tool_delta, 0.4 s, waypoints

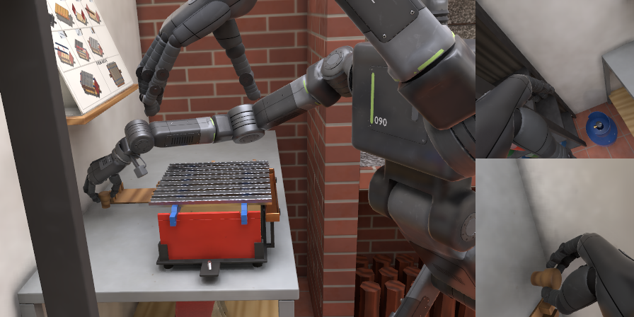R -403 486 1195, -19 88 45, -92 0 -38, 25, tips 15 26 124, 24 66 126, 6 66 125, -10 43 56, -22 41 51. L -45 95 536, 2 98 19, 100 -3 4, 96, tips 15 12 123, 21 -106 124, 4 -106 125, -13 -107 122, -28 -104 102. Base. Camera 1364, -1 31 95, 100 5 0

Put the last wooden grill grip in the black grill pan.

R547441350499499496486t503530489i498483495m500484494r500500500l500500500 L500501500500500500500t500500500 B500500500
